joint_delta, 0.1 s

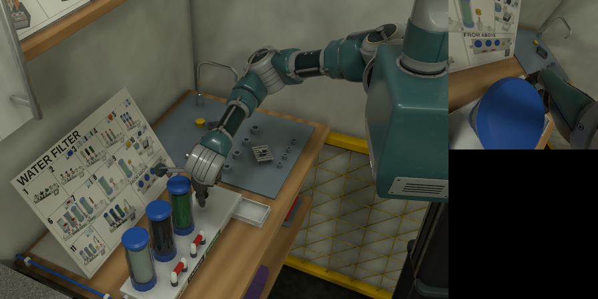R joints 59 35 -90 103 43 -111 150, 461 -153 83, 0 1 -100, 17 -99 -1, 39, tips 14 20 124, 24 74 126, 6 74 125, -10 41 58, -22 41 52. Torso joints 853. Base. Camera 283 708 962, 10 -76 -64, -99 -12 -2

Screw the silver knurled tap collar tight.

R541557417586408610335503t501498500i500501500m500501500r500499504l500500504 T499 B500500500
